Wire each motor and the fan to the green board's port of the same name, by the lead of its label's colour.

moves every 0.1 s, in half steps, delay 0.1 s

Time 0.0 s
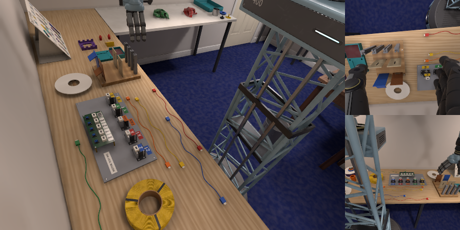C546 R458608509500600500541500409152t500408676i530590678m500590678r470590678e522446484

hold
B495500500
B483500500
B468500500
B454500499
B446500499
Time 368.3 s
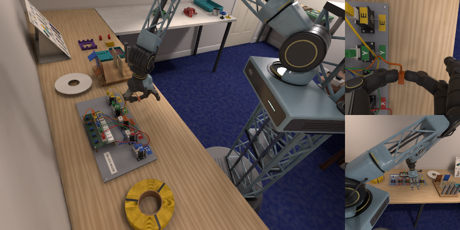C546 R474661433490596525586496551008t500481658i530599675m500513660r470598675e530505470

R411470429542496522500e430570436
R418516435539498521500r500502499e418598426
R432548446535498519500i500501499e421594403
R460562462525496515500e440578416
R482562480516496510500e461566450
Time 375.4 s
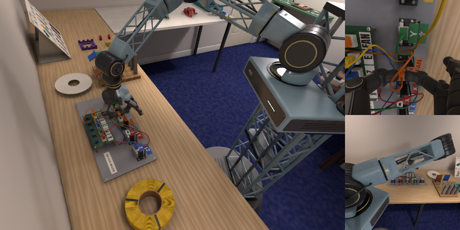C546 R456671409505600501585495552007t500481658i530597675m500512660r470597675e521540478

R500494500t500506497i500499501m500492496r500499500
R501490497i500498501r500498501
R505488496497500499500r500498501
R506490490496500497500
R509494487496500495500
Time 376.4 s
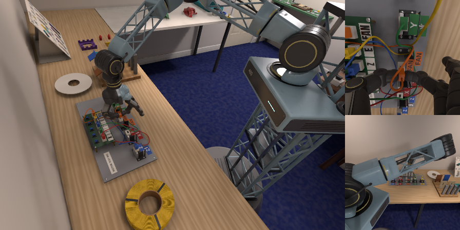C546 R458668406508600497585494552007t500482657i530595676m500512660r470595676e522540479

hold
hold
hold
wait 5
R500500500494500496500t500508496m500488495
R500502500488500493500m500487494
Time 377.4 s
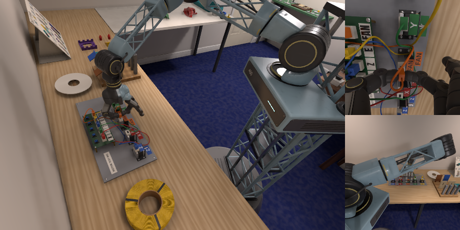C546 R458668406508600497585494552007t500482657i530595676m500512660r470595676e522540479

R501506502488500493500t500509496
R501506502t500509495r500499500
R502506499
hold
R500504500499500498500
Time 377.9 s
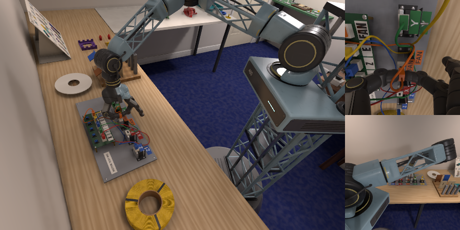C546 R458669406512599490585495552006t500482658i530595676m500512660r470594676e523544482

hold
hold
hold
R498498501
R497496499503500501500
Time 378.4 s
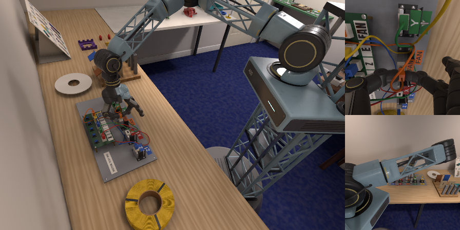C546 R458669406513599490585494552006t500482657i530595676m500512660r470594676e523545482

R497498499507502501500
R497500499509502500500e491496486
R497504499
R500506500
hold
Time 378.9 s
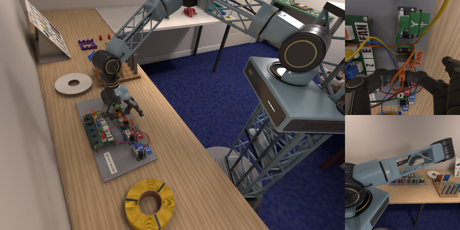C546 R457669406513599494586492551006t500482657i530595676m500512660r470594676e521544480

hold
hold
R500500500
R500498500
hold
R503500501
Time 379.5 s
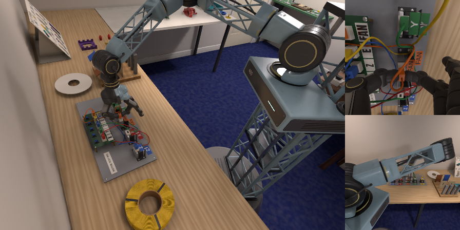C546 R457669406513599494586492551006t500482657i530595676m500512660r470594676e521544480

R503502501
R500504500
hold
hold
hold
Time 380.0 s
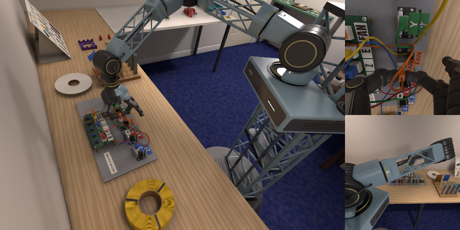C546 R458669406513599494586492551006t500482657i530595676m500512660r470594676e521544480

Rt500513493i500502499m500480489r500503499
Rt500518489m500473482
R500506500t500518488i500501500m500472481r500501500
R500512500t500519488i500499501
R500516500r500498501
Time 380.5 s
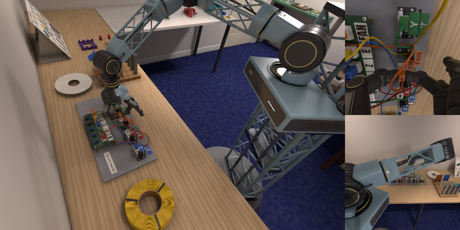C546 R458670406513599494586492551005t500483657i530597675m500511659r470597676e521544480

R500520500
R500526500
R501528502t500518490i500499500m500471481
R501528502
R500522504
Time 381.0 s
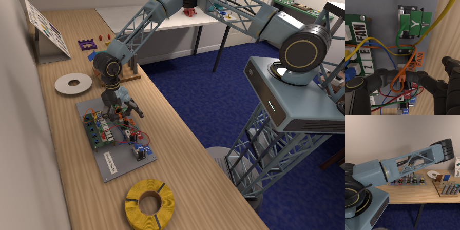C546 R457672406512599494585492551005t500483656i530595676m500512659r470595676e521545480

R502520504
R502516504
R501510502
R501504502
hold
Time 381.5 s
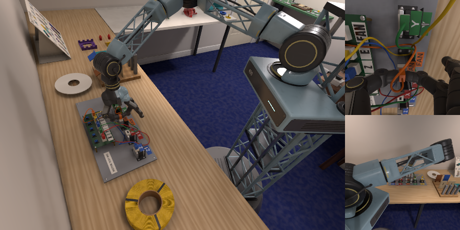C546 R458672406512599494586493551005t500483657i530594676m500512659r470595676e521545480

hold
R501502502t500514492m500477486
R501500497t500505497m500491496
R501498497t500499500m500499500
Rm500500501
Rt500499500m500500499
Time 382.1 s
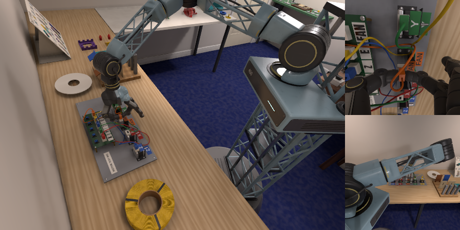C546 R458671406513599494586492551008t500482657i530594676m500513660r470595676e521545480

Rm500500499
R500496500t500497499m500502499
R500490500t500493500i500510495m500508500r500510495
R500480500t500488501i500517491m500513500r500517491
R500470500501500502500t500492501i500517491r500523486
R500456500503500505500t500496501i500516489m500506501r500516489
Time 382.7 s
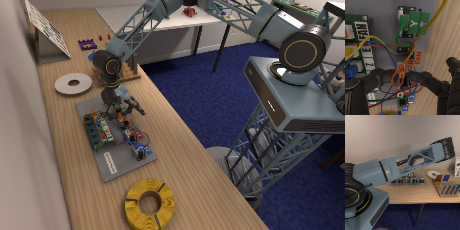C546 R458668406513599494585492551026t500474657i530606670m500523660r470607670e521543480

R502444499504500509500i500514489r500510492
R500436500506500513500t500501500i500511491r500507494
R501436502507500514500t500501500i500507494m500499500r500506495
R501448502505500511500i500504497
R500464500503500507500
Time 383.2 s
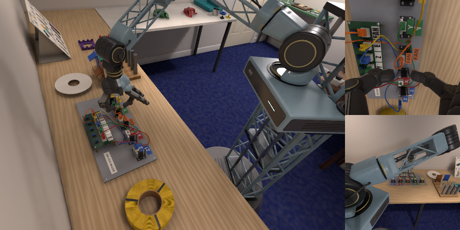C546 R457653406502600499586498551031t500472658i530623658m500526660r470624658e525529480

R500482500502500504500
hold
R501500497
hold
hold
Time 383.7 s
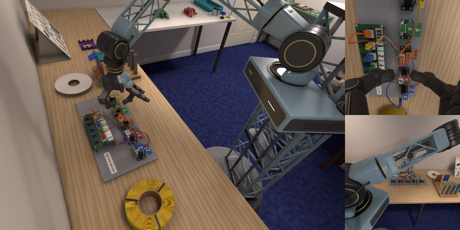C546 R457650406500600500586500551030t500472658i530625657m500526660r470625657e527524480

hold
R501500502
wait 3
R515500499
R534502497e510494511
R561506493502498499500e512490512
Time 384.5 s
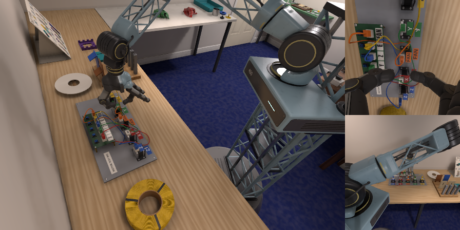C546 R458650406500600500586500551030t500472658i530625657m500526660r470624657e527524480

R577512490
R584520487
R583524483
R579532480501500497500
R574538478
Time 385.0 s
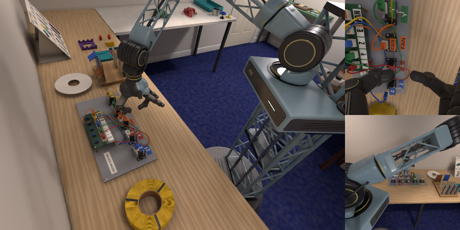C546 R479655402500600501586499552030t500472658i530625657m500526660r470624657e530520482

R566544475501500497500e487516491
R560544476e484522490
R544536481e485522492
R530524488
R514512493
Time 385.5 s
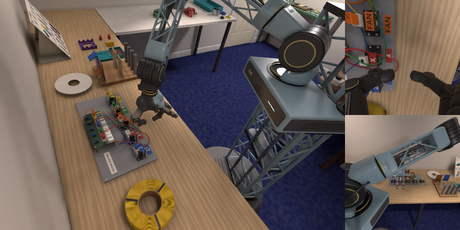C546 R493664397501600502586498552030t500472658i530625657m500526660r470624657e527523480

hold
hold
hold
R494490496500510500500
R486476489499524498500t500503499i500498502m500494498r500499501
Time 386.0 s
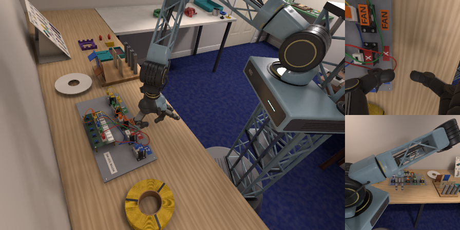C546 R495666396501600502586498551030t500472658i530625657m500526660r470624657e527524479

R475462479501542497500t500501500i500500501m500498500r500500499
R467454473502556499500t500502500m500497499r500500499
R462458471500564500500t500506498i500497503m500491497r500497502e493480477
R464466471499566498500t500499500i500500499m500500501r500503497e492488479
R463476473499566498500t500500501m500502501r500503497e489492476
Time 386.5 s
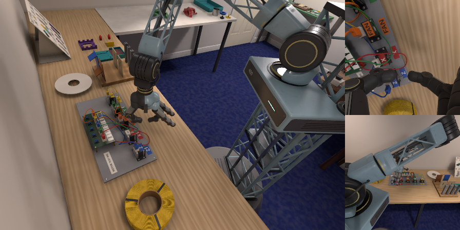C546 R488656390503600501600497508019t500476657i530623659m500519658r470618663e526519475

R462484471500566500500t500499501r500503497e487492473
R464488471500566500500i500502498r500503497
R463494473500566500500r500503497
R461496474498566501500r500505496
R463500473498566501500
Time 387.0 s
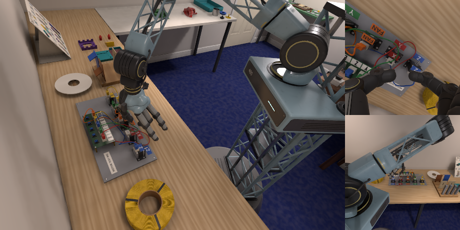C546 R478653383504600499587496450024t500475658i530624656m500523660r470616664e522517468

R465504472498566501500r500505496
R465512472498566501500r500505496e483504468
R467524476500562500500r500504496e478516468
R470534479500556500500e477520466
R476534482498542501500r500504496e482516471
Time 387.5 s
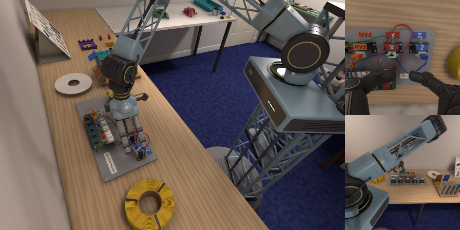C546 R468656376502600496544496410024t500475658i530625656m500523660r470621660e517518459

R485526487498526501500e487512482
R494512496498512501500
hold
R500500500501500502500
hold
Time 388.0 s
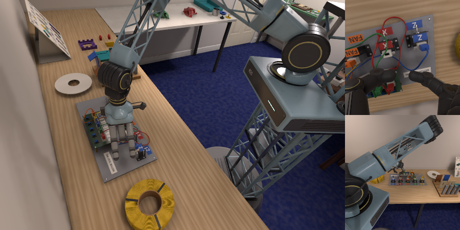C546 R466661374501600495528495404024t500475658i530625656m500523660r470621660e514521455

hold
hold
R504510503499494498500r500503497
R506520504496488497500t500502499i500499501m500497499r500502498
R507536506496482497500t500501500i500500501m500499500r500503497
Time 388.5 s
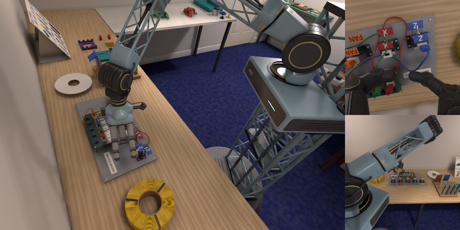C546 R466662375502600495531495405024t500475658i530625656m500523660r470621660e514521455

R506546508496478497500t500502499i500499501m500497499
R505550506496482497500t500500501i500500501m500500501r500505496
R503546505497488499500
R502540504i500501499m500501501
R500536500
